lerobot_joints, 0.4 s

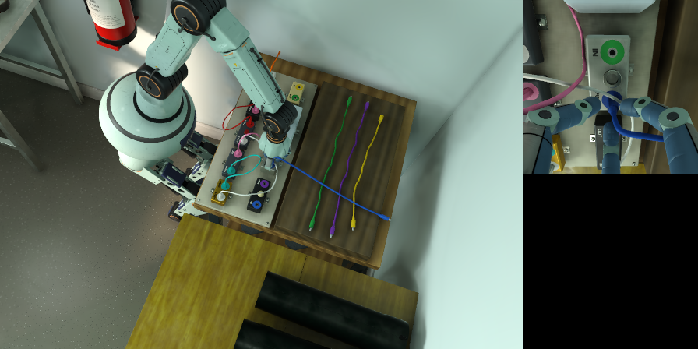R joints 15 6 121 5 42 12, 357 -95 870, 1 0 -100, 86 -51 0, 24, tips 0 -21 147, 16 11 147, -17 10 147. Torso joints 156. Base. Camera 440 -784 2196, -7 43 -90, 95 31 8
{"j1.pos": 14.9, "j2.pos": 5.6, "j3.pos": 120.9, "j4.pos": 4.8, "j5.pos": 42.4, "j6.pos": 12.2, "grip.pos": 17, "thumb_x.pos": 0.0, "thumb_y.pos": -20.5, "thumb_z.pos": 147.0, "index_x.pos": 15.8, "index_y.pos": 11.1, "index_z.pos": 146.8, "middle_x.pos": -17.0, "middle_y.pos": 10.4, "middle_z.pos": 147.0, "t1.pos": 155.7, "forward.pos": 0.0, "left.pos": 0.0, "turn_left.pos": 0.0}

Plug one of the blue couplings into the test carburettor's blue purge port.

{"j1.pos": 14.9, "j2.pos": 5.5, "j3.pos": 120.5, "j4.pos": 4.8, "j5.pos": 42.9, "j6.pos": 12.2, "grip.pos": 16, "thumb_x.pos": 0.0, "thumb_y.pos": -19.8, "thumb_z.pos": 147.0, "index_x.pos": 16.5, "index_y.pos": 9.8, "index_z.pos": 146.8, "middle_x.pos": -16.6, "middle_y.pos": 10.0, "middle_z.pos": 146.6, "t1.pos": 155.7, "forward.pos": -0.2, "left.pos": 0.0, "turn_left.pos": 0.0}
